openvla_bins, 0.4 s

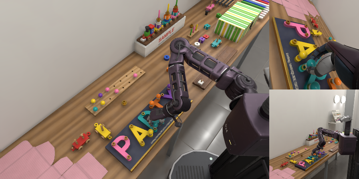R 102 173 1004, 0 61 79, -100 -8 6, 18, tips 13 22 104, 20 52 105, 5 54 105, -9 36 47, -18 35 43. Base. Camera 994, -1 -61 -79

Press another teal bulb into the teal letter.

128 134 135 128 128 128 12 128 128 128 128 128 128 128 128 128 128 128 128 128 128 128 128 128 128
